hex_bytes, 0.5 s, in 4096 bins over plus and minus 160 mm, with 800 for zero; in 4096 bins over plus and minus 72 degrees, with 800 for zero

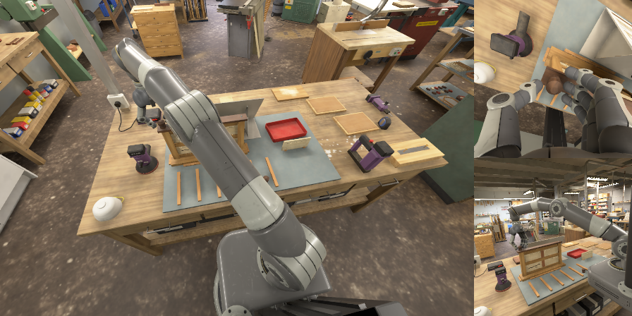R -349 546 615, 0 100 0, 85 0 53, 39, tips 0 -32 176, 30 30 178, 0 30 178, -30 30 178. Base. Head -11 53. Camera 847, 0 80 60, 100 0 0

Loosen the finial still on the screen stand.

81580A800807802E4DBEF800800800800800800800800800800800800800800800800800
